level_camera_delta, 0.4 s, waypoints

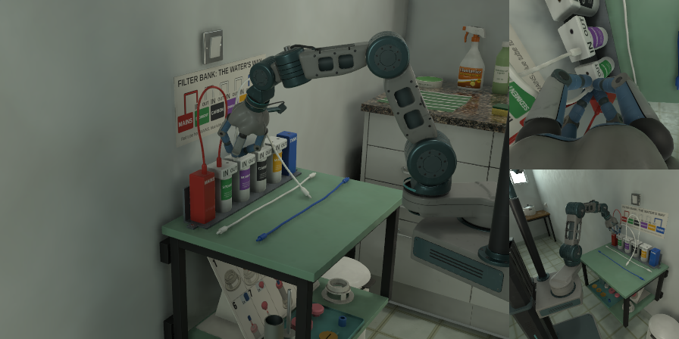R -45 530 1612, -31 88 37, -21 32 -92, 8, tips 0 -18 156, 10 0 155, 0 8 156, -16 0 156. Camera 719, 0 34 94, 100 -1 0

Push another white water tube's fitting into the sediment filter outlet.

R482506522500499500492t500518490i475500483m500475482r527500483
